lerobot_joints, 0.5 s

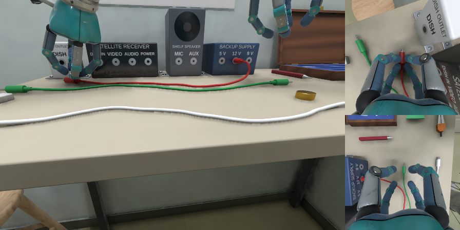R joints 135 50 -112 98 -69 93 102, 490 -229 110, 5 -46 -89, -76 57 -33, 38, tips 0 -26 123, 26 0 123, 0 26 123, -26 0 123. L joints 137 38 -126 99 -73 69 101, 526 189 27, 22 40 -89, 82 42 39, 16, tips 0 15 121, 13 0 120, 0 -14 121, -14 0 121. Torso joints 211. Base. Head -3 23. Camera 174 -5 70, 92 -5 -39, -5 -100 0
{"right_j1.pos": 135.0, "right_j2.pos": 50.5, "right_j3.pos": -111.5, "right_j4.pos": 98.0, "right_j5.pos": -69.0, "right_j6.pos": 93.5, "right_j7.pos": 101.8, "right_grip.pos": 31, "right_thumb_x.pos": 0.0, "right_thumb_y.pos": -25.8, "right_thumb_z.pos": 123.0, "right_index_x.pos": 25.7, "right_index_y.pos": 0.0, "right_index_z.pos": 123.3, "right_middle_x.pos": 0.0, "right_middle_y.pos": 26.1, "right_middle_z.pos": 123.4, "right_ring_x.pos": -26.0, "right_ring_y.pos": 0.0, "right_ring_z.pos": 123.1, "left_j1.pos": 136.8, "left_j2.pos": 38.1, "left_j3.pos": -126.1, "left_j4.pos": 98.9, "left_j5.pos": -72.6, "left_j6.pos": 69.0, "left_j7.pos": 101.3, "left_grip.pos": 13, "left_thumb_x.pos": 0.0, "left_thumb_y.pos": 15.5, "left_thumb_z.pos": 121.2, "left_index_x.pos": 13.3, "left_index_y.pos": 0.0, "left_index_z.pos": 120.5, "left_middle_x.pos": 0.0, "left_middle_y.pos": -14.1, "left_middle_z.pos": 120.6, "left_ring_x.pos": -14.1, "left_ring_y.pos": 0.0, "left_ring_z.pos": 120.6, "t1.pos": 210.5, "forward.pos": 0.0, "left.pos": 0.0, "turn_left.pos": 0.0, "pan.pos": -2.9, "tilt.pos": 22.9}

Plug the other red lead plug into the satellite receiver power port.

{"right_j1.pos": 135.0, "right_j2.pos": 50.4, "right_j3.pos": -111.5, "right_j4.pos": 97.9, "right_j5.pos": -69.0, "right_j6.pos": 93.5, "right_j7.pos": 101.8, "right_grip.pos": 31, "right_thumb_x.pos": 0.0, "right_thumb_y.pos": -25.5, "right_thumb_z.pos": 123.1, "right_index_x.pos": 25.6, "right_index_y.pos": 0.0, "right_index_z.pos": 123.4, "right_middle_x.pos": 0.0, "right_middle_y.pos": 26.0, "right_middle_z.pos": 123.4, "right_ring_x.pos": -26.4, "right_ring_y.pos": 0.0, "right_ring_z.pos": 123.3, "left_j1.pos": 135.6, "left_j2.pos": 37.4, "left_j3.pos": -126.5, "left_j4.pos": 99.0, "left_j5.pos": -73.7, "left_j6.pos": 67.9, "left_j7.pos": 102.4, "left_grip.pos": 19, "left_thumb_x.pos": 0.0, "left_thumb_y.pos": 18.8, "left_thumb_z.pos": 122.7, "left_index_x.pos": 18.5, "left_index_y.pos": 0.0, "left_index_z.pos": 123.2, "left_middle_x.pos": 0.0, "left_middle_y.pos": -18.6, "left_middle_z.pos": 122.9, "left_ring_x.pos": -18.7, "left_ring_y.pos": 0.0, "left_ring_z.pos": 122.9, "t1.pos": 210.5, "forward.pos": 0.1, "left.pos": 0.0, "turn_left.pos": 0.0, "pan.pos": -3.0, "tilt.pos": 22.8}
